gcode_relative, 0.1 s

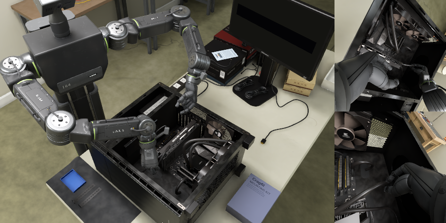R 535 101 166, -9 18 -98, 85 -50 -17, 2, tips 12 30 105, 19 41 104, 6 48 106, -8 37 47, -18 35 42. L 440 286 315, 11 -94 -31, -29 -33 90, 18, tips 13 -18 104, 12 -61 105, 5 -36 62, -8 -34 55, -18 -33 50. Base. Camera 1099 -192 1169, -58 36 -73, 55 83 -2

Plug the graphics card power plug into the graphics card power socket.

T1 G91 G1 X0.6 Y0.4 Z-11.8 A1.4 B0.7 C-2.8 S0.0
T2 G91 G1 X0.0 Y0.0 Z0.0 A0.0 B0.0 C0.0 S18.6
